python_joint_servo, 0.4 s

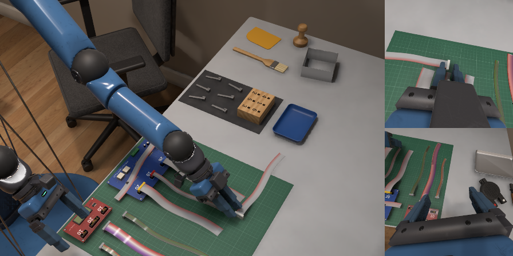R joints 1 -2 130 0 -83 163, 534 -223 938, 71 -1 -71, 19 -96 20, 94. L joints -15 47 35 -12 -37 16, 815 51 829, 71 -6 -70, -9 -100 0, 20. Torso joints 631. Camera 1088 -629 1946, -33 59 -74, 89 45 -4
right.servo_j([0.018, -0.040, 2.270, 0.006, -1.447, 2.845])
right.gripper.move(0.094)
left.servo_j([-0.256, 0.812, 0.602, -0.203, -0.643, 0.279])
left.gripper.move(0.020)
torso.move(0.631)

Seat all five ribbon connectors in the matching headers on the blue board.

left.servo_j([-0.251, 0.816, 0.590, -0.190, -0.630, 0.259])
